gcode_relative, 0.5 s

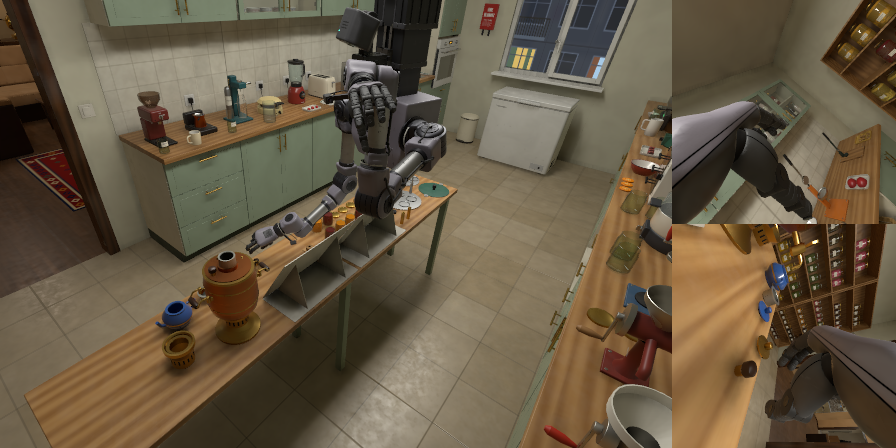R 463 -318 74, 27 -55 -79, 96 16 22, 53, tips 15 13 124, 23 79 125, 5 82 125, -11 40 66, -27 37 59. L 511 433 867, 27 67 -69, -50 -51 -69, 96, tips 15 12 123, 26 -105 124, 5 -106 125, -16 -106 122, -40 -102 103. Base. Camera 973 960 1117, -50 -66 -55, -81 58 4

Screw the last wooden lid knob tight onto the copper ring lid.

T1 G91 G1 X4.8 Y5.3 Z-2.6 A16.6 B6.7 C-2.5 S41.4
T1 M100 (thumb) 0.1 4.8 0.1
T1 M100 (index) 0.1 -1.5 0.0
T1 M100 (middle) 0.0 -3.3 0.0
